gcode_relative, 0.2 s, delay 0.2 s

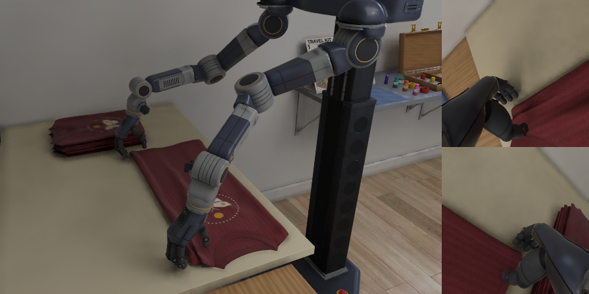R 603 -297 832, -31 0 -95, 95 0 -31, 55, tips 15 12 124, 21 82 125, 4 81 125, -13 81 122, -28 84 109. L 607 304 830, -31 0 -95, -95 0 31, 54, tips 15 -12 124, 21 -81 125, 4 -82 125, -13 -82 122, -28 -84 109. Base. Camera 867 1030 1505, -38 -81 -45, -91 42 0

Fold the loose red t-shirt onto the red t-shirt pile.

T1 G91 G1 X0.2 Y0.1 Z0.5 A0.0 B0.0 C0.0 S54.4
T2 G91 G1 X1.2 Y0.0 Z0.7 A0.0 B0.0 C0.0 S54.2
